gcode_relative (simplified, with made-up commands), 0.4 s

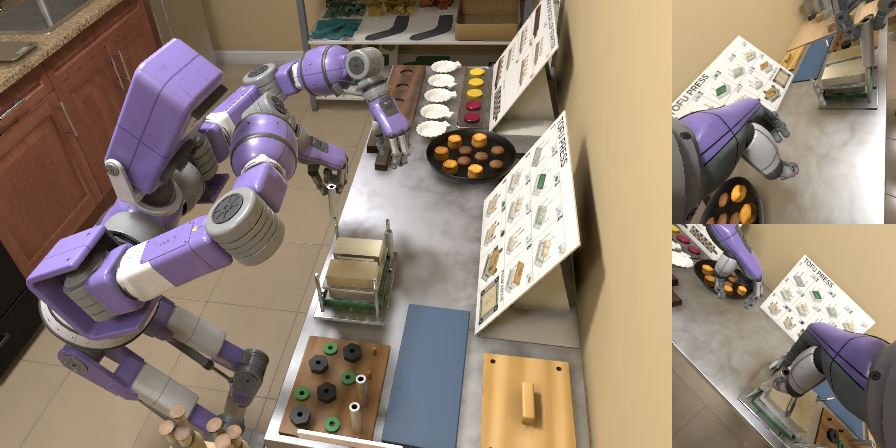R 403 170 198, 0 0 -100, 97 26 0, 5, tips 15 32 124, 15 60 126, 6 45 65, -10 43 58. L 494 363 151, 1 -1 -100, -70 71 -1, 42, tips 15 -18 125, 23 -76 125, 6 -75 126, -10 -40 66. Base. Camera 705 -759 936, -24 72 -65, 97 23 -10

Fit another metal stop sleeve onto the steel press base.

T1 G91 G1 X-1.4 Y0.3 Z-11.6 A0.0 B-0.9 C0.0 S0.0
T2 G91 G1 X0.0 Y0.0 Z0.0 A0.0 B0.0 C0.0 S42.7
